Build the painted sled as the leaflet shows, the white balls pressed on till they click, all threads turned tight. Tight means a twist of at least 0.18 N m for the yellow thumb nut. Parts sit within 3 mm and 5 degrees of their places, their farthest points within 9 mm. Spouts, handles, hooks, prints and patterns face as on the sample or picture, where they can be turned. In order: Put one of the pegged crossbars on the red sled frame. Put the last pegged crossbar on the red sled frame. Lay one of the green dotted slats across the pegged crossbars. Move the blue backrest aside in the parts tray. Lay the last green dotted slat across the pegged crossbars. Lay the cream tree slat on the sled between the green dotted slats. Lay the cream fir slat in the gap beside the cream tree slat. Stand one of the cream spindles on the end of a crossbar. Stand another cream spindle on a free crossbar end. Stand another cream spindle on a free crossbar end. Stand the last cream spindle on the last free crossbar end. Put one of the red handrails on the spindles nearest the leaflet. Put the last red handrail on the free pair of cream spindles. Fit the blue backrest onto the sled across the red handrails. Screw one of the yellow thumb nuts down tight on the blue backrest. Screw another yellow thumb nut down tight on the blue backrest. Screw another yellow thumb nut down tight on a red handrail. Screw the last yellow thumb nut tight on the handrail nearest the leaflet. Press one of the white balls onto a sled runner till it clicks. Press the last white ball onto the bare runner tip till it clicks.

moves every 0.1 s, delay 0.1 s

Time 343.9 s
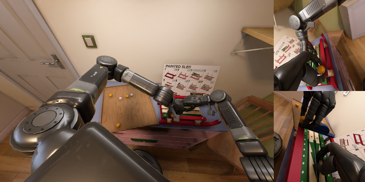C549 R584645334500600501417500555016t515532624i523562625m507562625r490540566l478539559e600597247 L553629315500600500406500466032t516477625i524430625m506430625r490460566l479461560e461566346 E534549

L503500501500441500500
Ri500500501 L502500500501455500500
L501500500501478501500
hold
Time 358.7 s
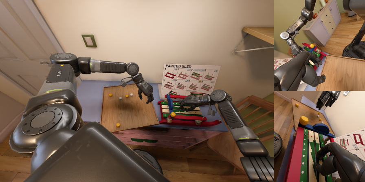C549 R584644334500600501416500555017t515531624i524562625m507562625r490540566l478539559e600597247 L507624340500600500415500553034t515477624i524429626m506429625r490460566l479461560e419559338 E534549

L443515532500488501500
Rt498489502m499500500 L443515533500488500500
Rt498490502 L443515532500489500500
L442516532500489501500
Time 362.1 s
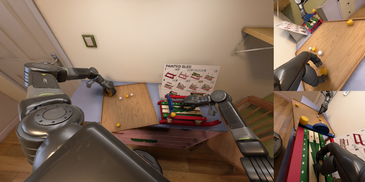C549 R584645334500600501417500555016t516531624i524561625m507562625r490540566l478539559e601597247 L440654376500600499401500514034t515477624i524429626m506429625r490460566l479461560e399562323 E534549

L502509501
hold
Ri500503500
hold
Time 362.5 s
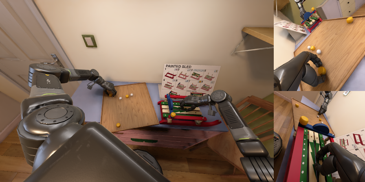C549 R584645334500600501417500555016t515531624i524562625m507562625r490540566l478539559e601597247 L440657376500600500401500514034t515477624i524429626m506429625r490460566l479461560e400564325 E534549

Rt499490502
hold
Ri500502501 L502500501t500495500i500506500m500505500
L502501501
Rm499500500 Li500506500m500505500
L502499500t500496500i500506500m500505500
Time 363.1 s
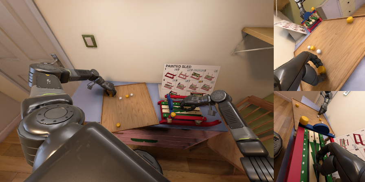C549 R584645334500600501416500555016t515532624i524562625m507562625r490540566l478539559e601597247 L440658376500600500401500514026t515474624i524434626m506433625r490460566l479461560e401564325 E534549

Lt500501500i500501500m500505500
Lm500506500
Rm501500500 Lt500495499i499504499m500501499
Lt500489498i499506499m500501499r500499498l500500498
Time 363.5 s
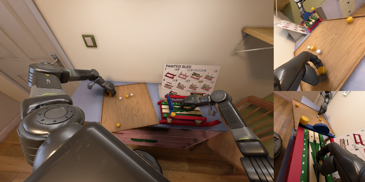C549 R584645334500600501416499555016t515532624i523562625m506562625r490540566l478539559e601597247 L440658376500600500401500514025t515476625i524435626m506437626r490460566l479461560e400564325 E534549

Lr500500497
Ri501502501 L502498501t501490498m500503499l501500497
Rt500490503 L508493500500497500500i499506498m500504498r500500497
L517486498500494500500r500500497l501499497
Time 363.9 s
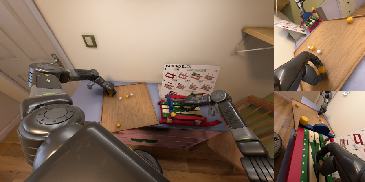C549 R584645334500600501417499555016t515531624i524562625m507562625r490540566l478539559e601597247 L440657376500600500401500513022t515473625i524436626m506436626r491460563l479461557e400563325 E534549

L530482495500490500500t502490498
Rt499490502 L542480494500485500500r500500497l500500498
L549481493500481501500l500500498
Ri500501500 L552482492500478501500t501489497r499499497l500500498
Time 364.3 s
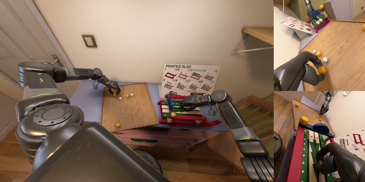C549 R584645334500600501417500555015t516532625i524563626m507562625r490540566l478539559e601597247 L453650374500600500400500496022t515473625i524436626m506436625r491460560l479460554e397560322 E534549

Rt499489502 L549484492500478500500i499507498l500499498
L542486494500480499500t501488497
Ri500501500 L537488495499482499500m500504499r500499499l500499499e505497506
L536489494499482500500l500499499e508496509
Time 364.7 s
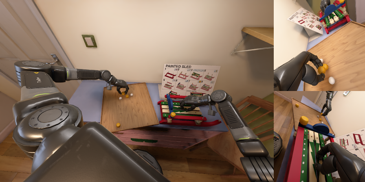C549 R584645334500600501417500555015t515532625i524563626m507562625r490540566l478539559e601597247 L471644371500600500405500467022t515473624i524436626m506436625r490459557l479459552e397558322 E534549

Rt499488502 L535489494500482500500t502488497i499508498m500505498r500499499
L535489495500482500500r500499499
L534490495499482500500r500499499
Ri500500499 L538489495500479500500
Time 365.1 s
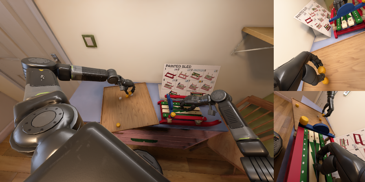C549 R584644334501600501417500555016t515532625i524563626m507562625r490540566l478539559e601597247 L485639368500600499416500445022t515473624i524436626m507436625r490458556l478458551e400557326 E534549

L546486494500475500500
Ri500499500 L552484494500472500500
L557482492500469500500
L559482491500468500500
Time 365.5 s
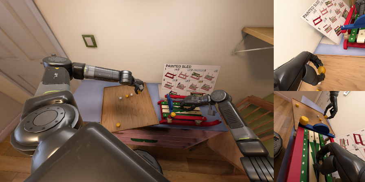C549 R584644334501600501417500555016t515532625i524563625m507562625r490540566l478539559e601597247 L504633365500600499441499419022t515473624i524436626m507436625r490458556l478458551e412561334 E534549

L562481491500468500500
L562481491500469501500
Rt499488501 L562481490500471501500e585504512
L561482490500473501500e583499504
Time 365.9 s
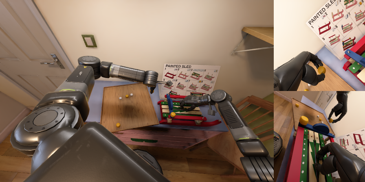C549 R584644334501600501417500555015t516532624i524562625m507562625r490540566l478539559e600597247 L528625361501600499482499402022t515473624i524436626m507436625r490458556l478458551e441566345 E534549

L557485491500476501500
L550488491500481500500
L539495492500487500500
Rm499501500 L526501495501492500500
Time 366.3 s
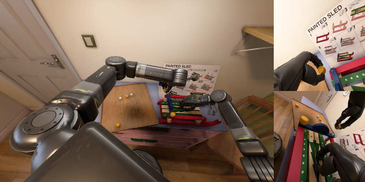C549 R583645334500600501416499555016t516531623i524562625m507562625r490540566l478539559e600597247 L550619358501600499513499401022t515473624i524436626m507436625r490458556l478458551e472566344 E534549

Rt498490503 L513507498
Ri500501501 L504508500500499500500
L501506501
L501503501
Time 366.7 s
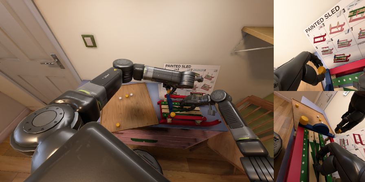C549 R584644334500600501417499555016t516532624i524562626m506563625r490540566l478539559e600597247 L555622357501600500519500402022t515473624i524436626m507436625r490458556l478458551e481568342 E534549

Ri500501500m501500500
hold
hold
Rt498489502i500501500 Lm499504499r499499500
hold
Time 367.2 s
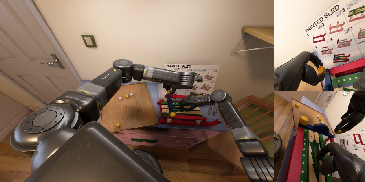C549 R584644334500600501417500555016t516532624i524562625m507563625r490540566l478539559e600597247 L555622357501600500518500402022t515473624i524436626m507436625r490458556l478458551e481568342 E534549

L500500501
hold
hold
hold
L502503500
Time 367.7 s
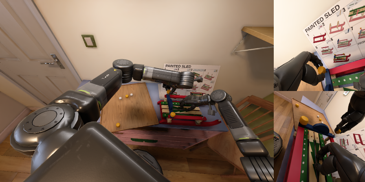C549 R584644334500600501417500555016t516532624i524563625m507563625r490540566l478539559e600597247 L555622357501600500518500402022t515473624i524436626m506436625r489457556l478458551e481568342 E534549

L502504500500499500500
L502504500
Rt498488502 L502503500
L501503500
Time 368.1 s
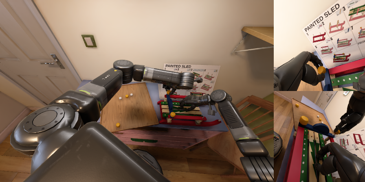C549 R584644334500600501417500555016t516532624i524563625m507563625r490540566l478539559e600597247 L555623357501600500519500402022t515473624i524436626m506436625r489457556l478458551e481569341 E534549

L501503501
L501503501
L501504501
L501505500
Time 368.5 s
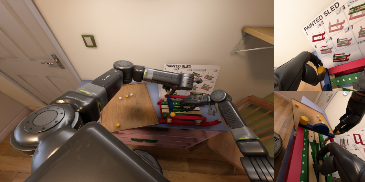C549 R584644334500600501417500555016t516532624i524562625m507563625r490540566l478539559e600597247 L555625357501600500519500402022t515473624i524436626m506436625r489457556l478458551e481569341 E534549

L501505500
hold
L501502501
hold
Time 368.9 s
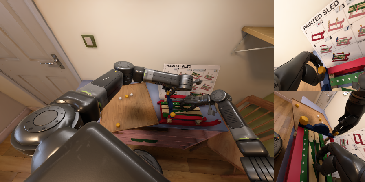C549 R584644334500600501417500555016t516532624i524562625m507563625r490540566l478539559e600597247 L555626357501600500519500402022t515473624i524436626m506436625r489457556l478458551e481570341 E534549

Ri500500501
hold
L501500501500504500500
Ri500501500 L501500501500512500500e490493505
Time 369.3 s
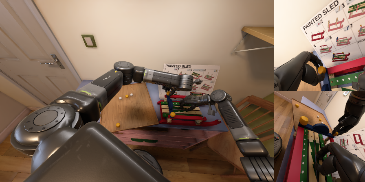C549 R583644334500600501416499555016t515531624i523561626m507563625r490540566l478539559e600597247 L555626357501600500519500402022t516473624i524436626m506436625r489457556l478458551e481570341 E534549

L501500501500525500500
L501501501500540501500
L501501501500549500500
L501500501500552500500e458490509
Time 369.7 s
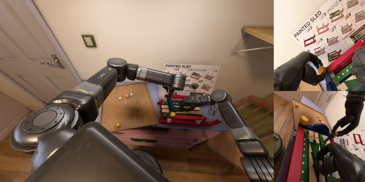C549 R583644334500600501416499555016t515532624i523562625m507563625r490540566l478539559e600597247 L555627357500600500476500403022t516473625i524436626m506437625r489457556l478458551e473568344 E534549

L501499501500552500500
Ri501501500 L501500501499552500500
L501500500499548500500e480485503
Rt498489502 L501500500499542500500t499488497i498509497m500503499
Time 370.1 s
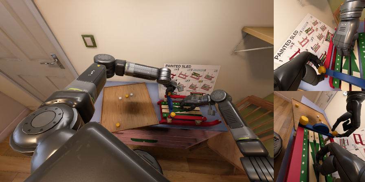C549 R584644334500600501417500555016t516532624i524562625m507563625r490540566l478539559e600597247 L555627357499600499417499445022t516472624i524436626m506437625r489457556l478458551e459564346 E534549

Ri500501500 L501500500500537500500
L501499500500535499500
Ri500501500 L501499501499535500500
L502499501499536500500
